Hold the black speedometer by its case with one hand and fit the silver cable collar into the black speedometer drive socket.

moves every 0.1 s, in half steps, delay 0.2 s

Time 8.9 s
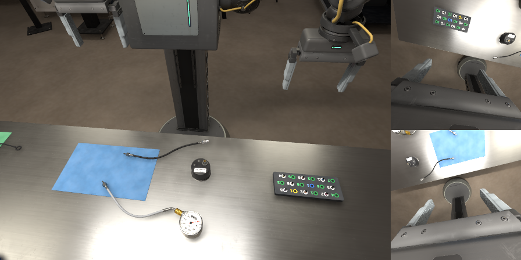C551 R441570375500600500401500514110e392504414 L564590350500600500401500514110e589513407

hold
R500504500 L500504500
R500514500e500514500 L500514500e500514500
R500528500e501530502 L500528500e500530500
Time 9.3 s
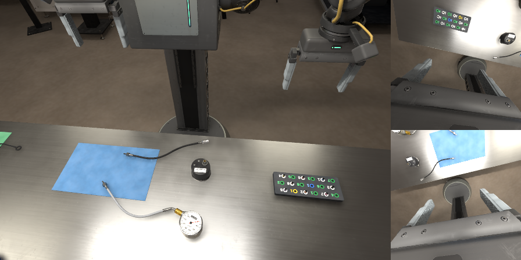C551 R441570375500600500401500514110e392504414 L564590350500600500401500514110e589513407

R498542501e500542500 L500542500e500542500
R500552500e495548496 L500552500e502548499
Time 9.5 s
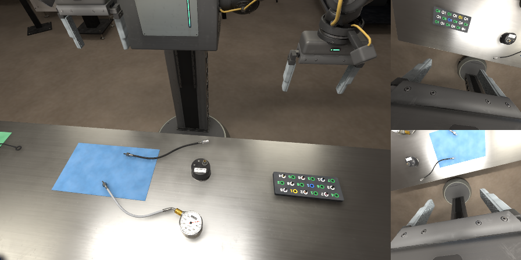C551 R441572375500600500401500514110e392505414 L564592350500600500401500514110e589514407

R500552500e495548496 L498552501e503548498
R500546500e499546498 L498546501e502544499
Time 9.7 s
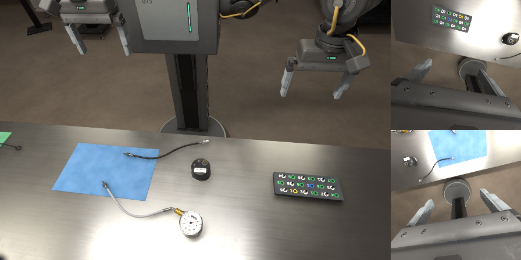C551 R441577375500600500401500514110e392509414 L564597350500600500401500514110e589518407

R500546500e499546498 L500544500e500544500
R498546501e499546498 L500546500e500546500
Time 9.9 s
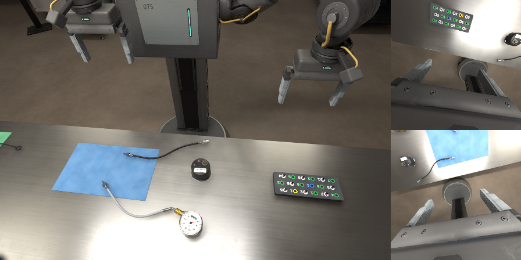C551 R441581375500600500401500514110e392514414 L564602350500600500401500514110e590523407

R500544500e500544500 L500544500e500544500
R500542500e501542502 L500542500e500542500
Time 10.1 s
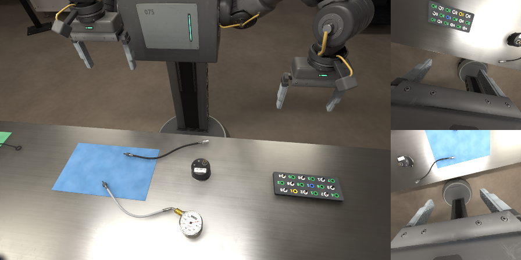C551 R441587375500600500401500514110e392519413 L564607350500600500401500514110e590527407

R500540500e501542502 L500540500e498542501
R498542501e500544500 L500542500e500544500
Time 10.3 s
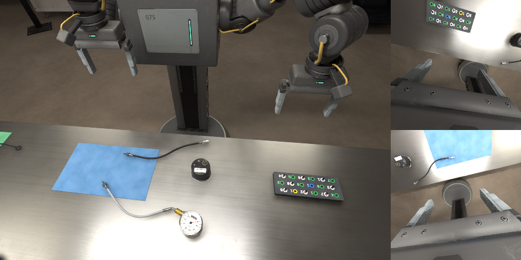C551 R441592375500600500401500514110e391524413 L564612350500600500401500514110e590532407

R500544500e500544500 L500544500e500544500
R500544500e500542500 L500542500e500544500
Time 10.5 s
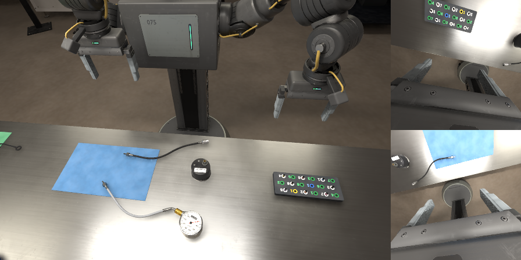C551 R441595375500600500401500514110e392528414 L564615350500600500401500514110e590536407

R500536500e503538505 L500536500e499540503
R501522502e507530508 L498522501e496530505
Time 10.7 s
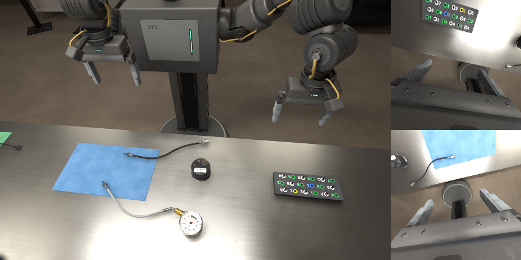C551 R441601375500600500401500514110e392533413 L564621350500600500401500514110e590541407

L499508503
hold
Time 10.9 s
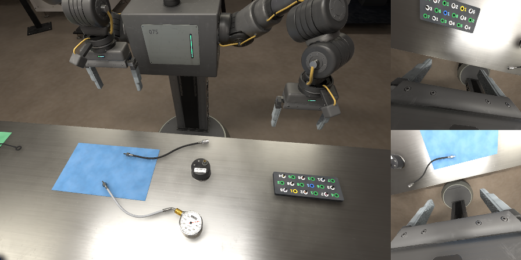C551 R441604374500600500401500514110e392537414 L564624349500600500401500514110e590545407

R498500501 L500500500
hold
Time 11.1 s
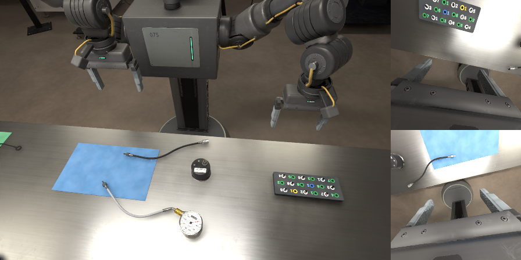C551 R441604375500600500401500514110e393539415 L564624350500600500401500514110e589547407

hold
R519508496500482493482e497498502 L478502494495510508494
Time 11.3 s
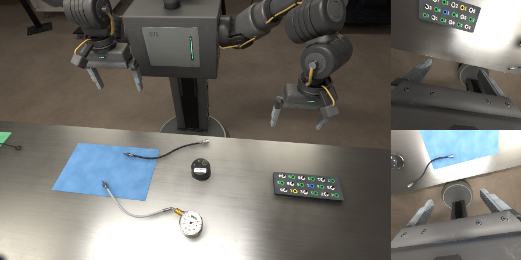C551 R441605375500600500401500514110e392538414 L564625350500600500401500514110e589547407

R541518490501462483463e496500500 L454506490490522515488
R564528486498442473500e489516486 L428508484485532523500
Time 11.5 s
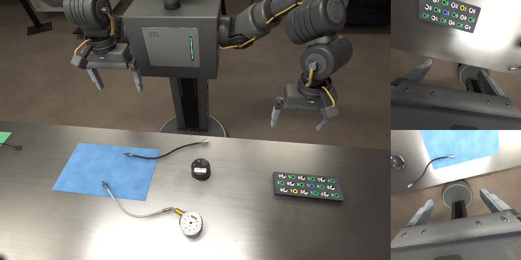C551 R441605375500600500401500513110e392538414 L564625349500600500401500514110e589547407

R578536482495430468460e483536468 L413510479483538526492
R586540480490424464472e483548456 L403508474480542528500
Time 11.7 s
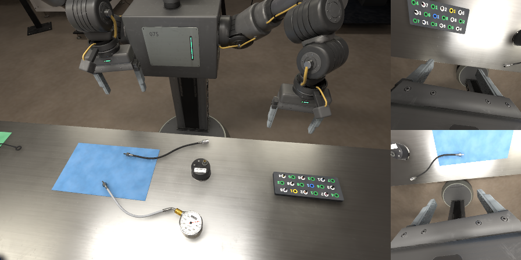C551 R446607373507600501400507497090e392538415 L558625348493600496403494523098e591548407

R589542478488424463468e488552452 L399506474477542528494
R593544477482426462500e493558449 L400506476474540527500
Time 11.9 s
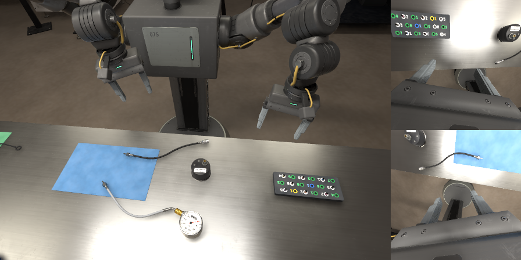C551 R452610372515599502404515478068e391541412 L551626347486599493406489534092e593551407

R596548478479428461500e499562447 L401506477471538526500
R596552478474430460500e503566450 L402508476470536524500
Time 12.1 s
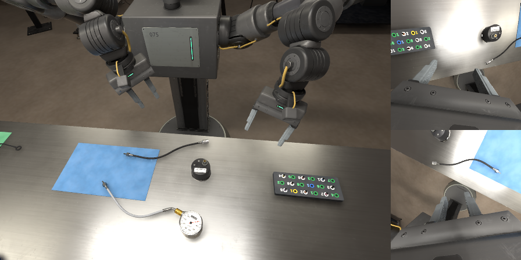C551 R463615369530595504420527447036e390546407 L539627343473595487416483552086e594553405

R596554478469432460500 L402508476469534523500
R594558479464434459500 L402514476468534521500
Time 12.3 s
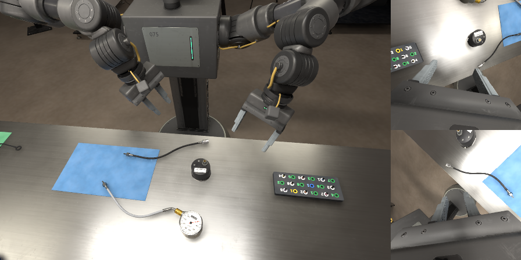C551 R473620367541591506440532427036e390552402 L529628341463591482425482564086e596556403

R592564478462436460500 L406520479466532520500
R584574481459440459500 L413532479465530519500
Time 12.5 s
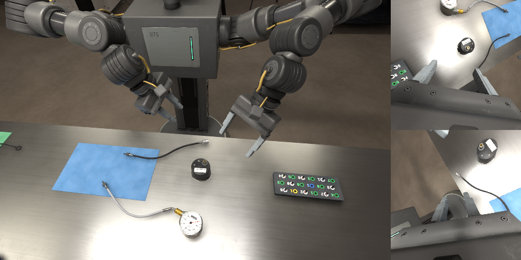C551 R483626365551586507463530412036e391559397 L519629338454586477435484574086e595559401

R571576483461448462500 L429540482466526518500
R547564489468464470500e503568473 L453542488473520514500
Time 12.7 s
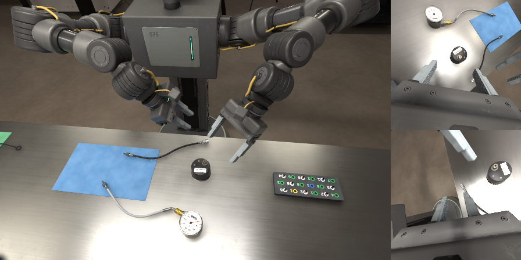C551 R492632363561579509488521403036e393567392 L509631336445579473444490582086e595562397

R525550495476476479500e500546484 L476534495483512510500
R509528499 L494520501491506505500
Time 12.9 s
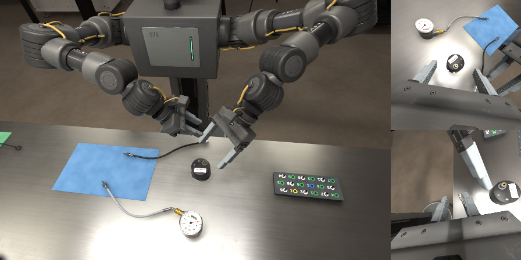C551 R497638362567574510503511401036e395576387 L504634335440575471451495587086e594567393

R503512501495496496500
hold
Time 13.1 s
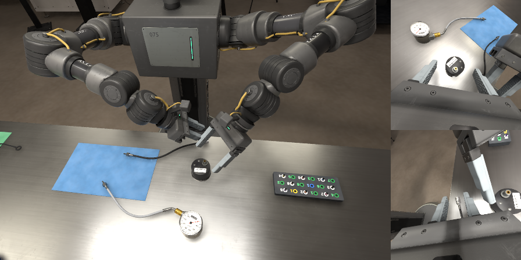C551 R500645361572569511514501401036e395580386 L501638334436570469455499590086e595570391

hold
R500512500500500500495 L490516494500500500493
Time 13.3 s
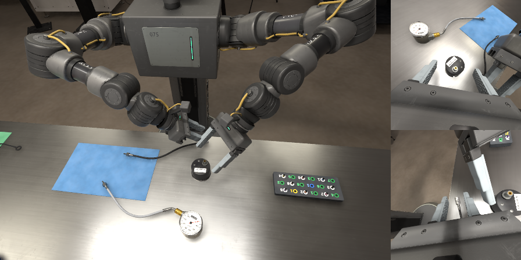C551 R500645361572568510514500401036e395582385 L501639334435569468456500590086e595572391

R501524502 L481532491
R502532499500498500500 L478540490
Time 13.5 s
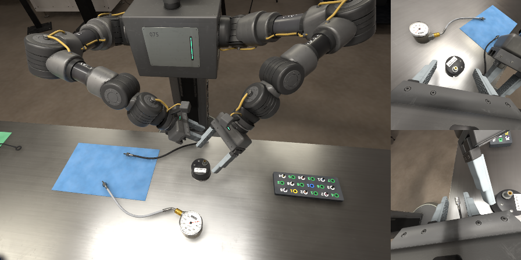C551 R500645361572568510514500401036e395582385 L501639334435569468456500590086e595572391

R502532499 L481538491
R501528502 L485532495
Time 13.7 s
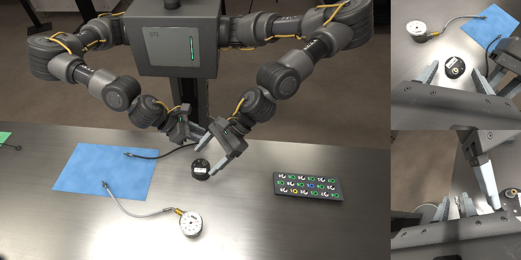C551 R500648361572568511515500401031e395584385 L499643333435570469456500590079e593573389

R501520502 L489524497
R500512500 L495518499
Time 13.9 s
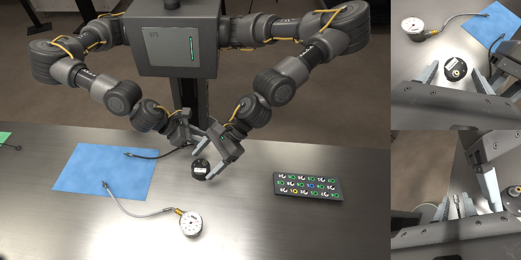C551 R501652361572568511515500401031e396586384 L497647332435570469456500590079e591575387

R500510500 L497512499
L500506500
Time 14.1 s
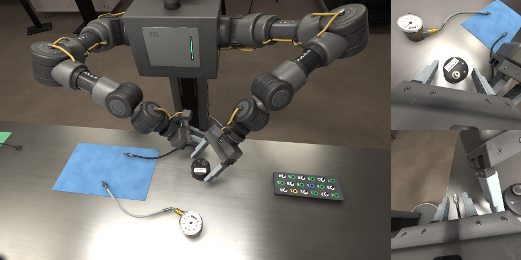C551 R501653361572568511515500401031e396587384 L496649332435569468456500590079e590576385

hold
hold
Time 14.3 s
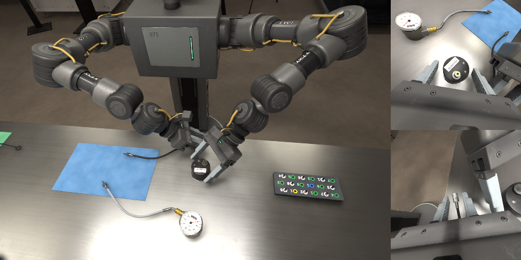C551 R501654361572568511515500401031e396588384 L496650332435570468456500590079e590577384

R500500500500500500468 L500498500500500500463
hold
hold
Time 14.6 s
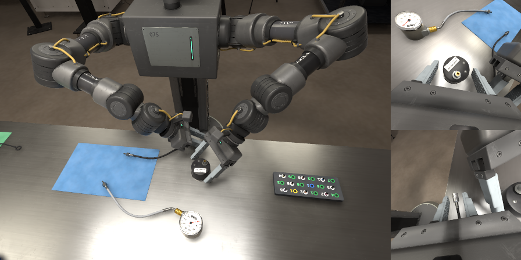C551 R501654361572568511515500401031e396588383 L496650332435569468456500590079e590577384

hold
hold
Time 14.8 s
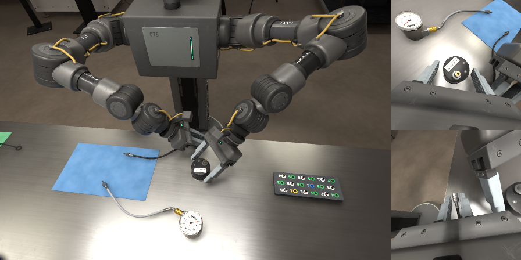C551 R501654361572568511515500401013e396588383 L496650332435569468456500590069e590577384

hold
hold
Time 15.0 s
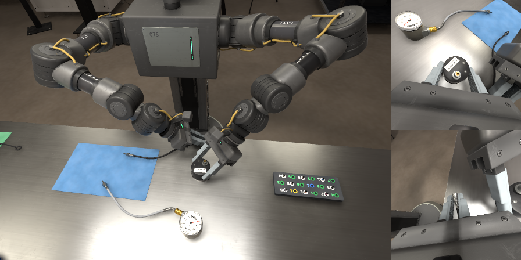C551 R501654361572568511515500401013e396588383 L496650332435569468456500590056e590577384

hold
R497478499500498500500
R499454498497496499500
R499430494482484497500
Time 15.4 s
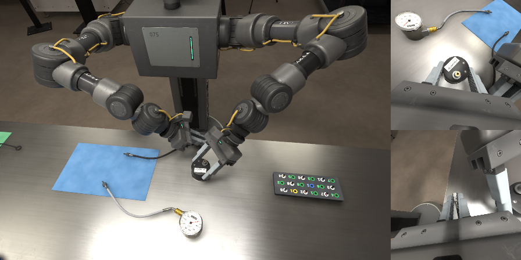C551 R501654361572568511515500401013e396588383 L496650332435569468456500590056e590577384

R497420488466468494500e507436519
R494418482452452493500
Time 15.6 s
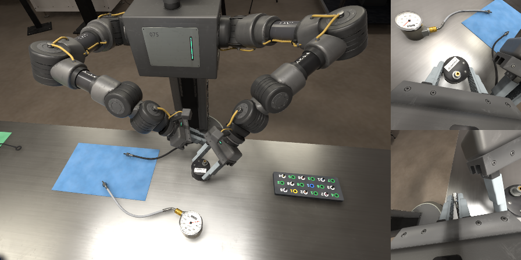C551 R501650360572568512517499401013e396586384 L496650332435570468456500590056e590577384

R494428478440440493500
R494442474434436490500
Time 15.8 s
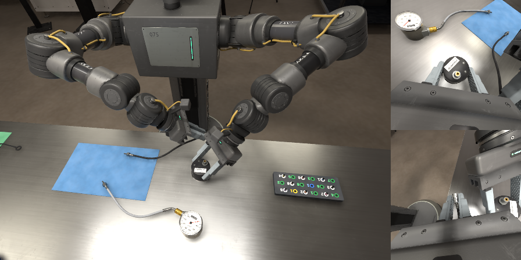C551 R500642359572568511526488404014e396580386 L496650332435570468456500590056e590577384

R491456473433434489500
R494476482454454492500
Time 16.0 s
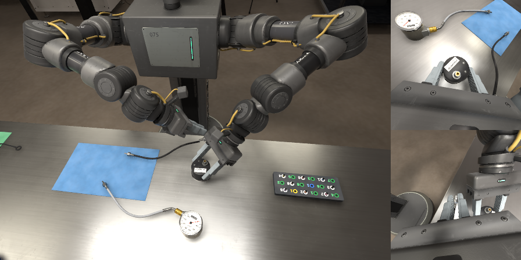C551 R500635357572569512544469416004e398573388 L496650332435569468456500590056e590577384

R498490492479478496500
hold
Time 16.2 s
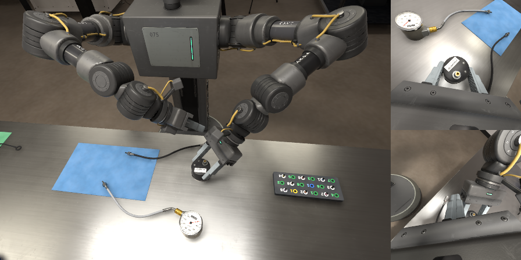C551 R499630354571569512560449438000e399569390 L496650332435570468456500590056e590577384

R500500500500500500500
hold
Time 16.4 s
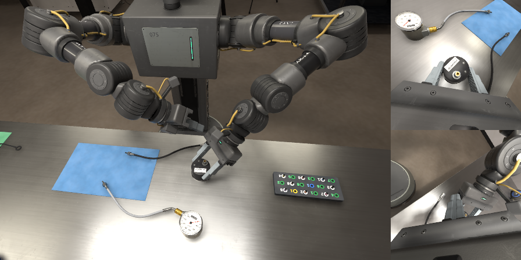C551 R499629353571569513564444448000e400568390 L496650332435570468456500590056e590577384

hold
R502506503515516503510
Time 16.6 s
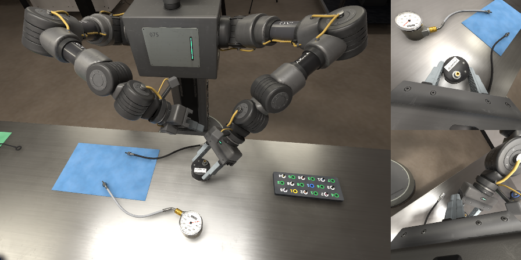C551 R499629353571569513564443449000e400568390 L496650332435570468456500590056e590577384

R505514509533536504518
R510524513551554507500
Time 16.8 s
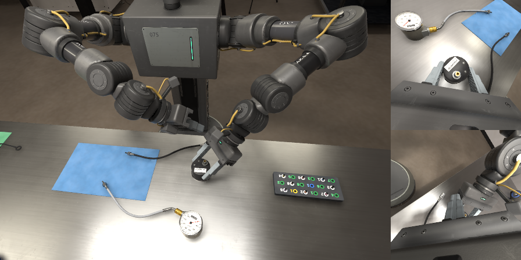C551 R499629353571569513564444448000e400568390 L496650332435569468456500590056e590577384

R513530518561564508517
R516544519563566509500
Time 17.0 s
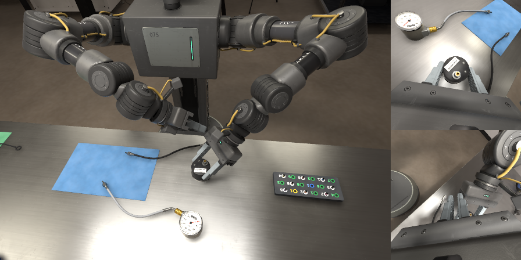C551 R499630354572569512556453431017e399570390 L496650332435569468456500590056e590577384

R515556514560562507509e496550481
R508554509544546504500e496542486
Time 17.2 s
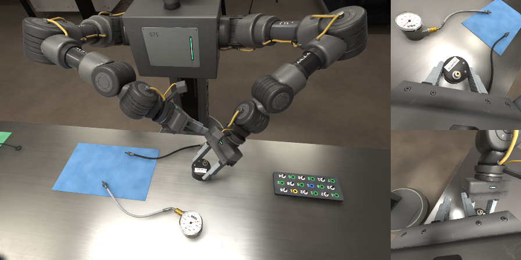C551 R500632356572568510544467416027e398573388 L496650331435569469457500590056e590577385

R502550503528530504500
R503530501513514502500
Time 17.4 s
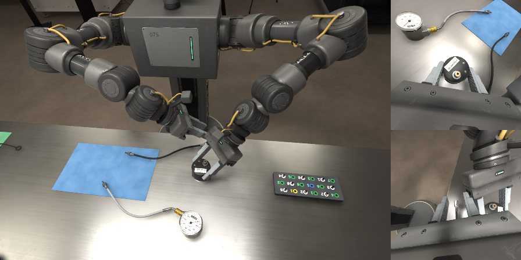C551 R502639358573568509520491402036e397578386 L496650331435569469456500590056e590577385

hold
hold
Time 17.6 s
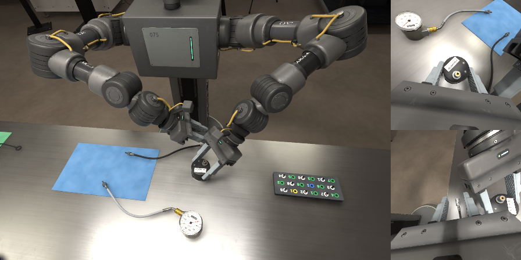C551 R502644358573568508511500401036e397582385 L496650332435570468456500590056e590577384

hold
hold
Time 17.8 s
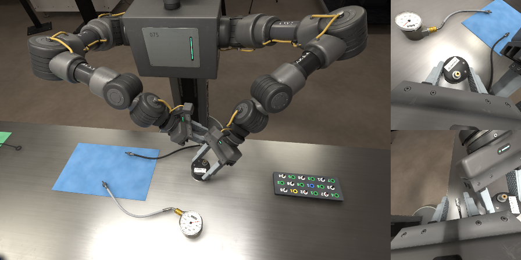C551 R503644358573568508510500401036e397583385 L496650332435569468456500590056e590577384

R498514501500500500496
R498526501
R500534500
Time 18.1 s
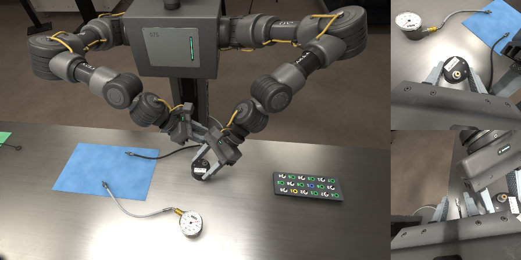C551 R503644358573568508510500401036e397583385 L496650332435569468456500590056e590577384

R501532502
R501530502
